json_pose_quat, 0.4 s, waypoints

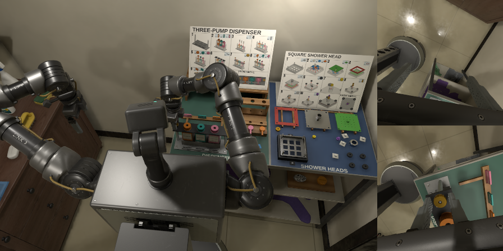R 505 55 995, 0 1 -100, 99 -12 0, 33. L 380 420 1166, 0 0 -100, 99 16 0, 110. Base. Camera -260 -150 2057, 58 11 -81, 11 -99 -6
{"right": {"position": [0.505, 0.055, 0.995], "rotation": [0.003, -0.747, -0.664, -0.004], "gripper": 0.033}, "left": {"position": [0.380, 0.420, 1.166], "rotation": [0.000, -0.650, -0.760, -0.001], "gripper": 0.110}, "base": [0.000, 0.000, 0.000]}

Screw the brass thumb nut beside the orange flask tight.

{"right": {"position": [0.505, 0.055, 0.996], "rotation": [0.000, -0.370, -0.929, -0.003]}}
